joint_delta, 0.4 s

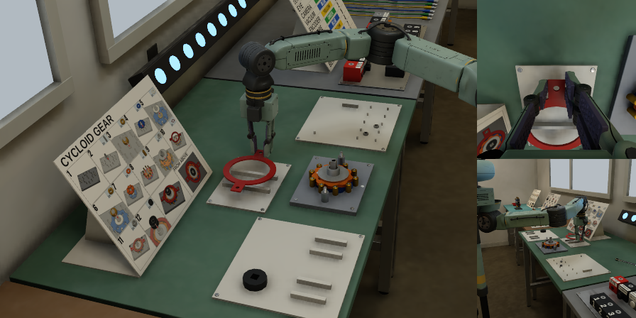R joints 51 94 -85 85 94 -95 -40, 794 -88 52, 0 0 -100, -96 28 0, 25. Torso joints 569. Base. Camera 679 1383 912, 10 -85 -52, -99 -8 -6

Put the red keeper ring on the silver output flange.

R500535542491532455500489 B500500500
